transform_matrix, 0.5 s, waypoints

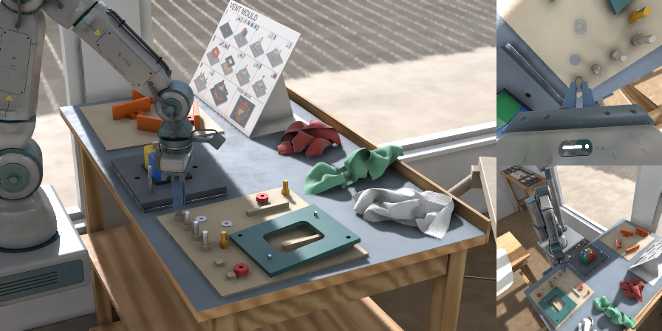R 363 -155 901, 0 0 -100, -51 -86 0, 11. Base. Camera -124 -1539 1674, 38 82 -43, 91 -43 0
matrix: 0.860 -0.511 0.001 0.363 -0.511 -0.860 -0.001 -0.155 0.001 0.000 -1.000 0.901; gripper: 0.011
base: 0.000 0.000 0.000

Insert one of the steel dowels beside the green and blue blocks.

matrix: 0.728 -0.686 0.001 0.389 -0.686 -0.728 -0.003 -0.080 0.003 0.002 -1.000 0.959; gripper: 0.000
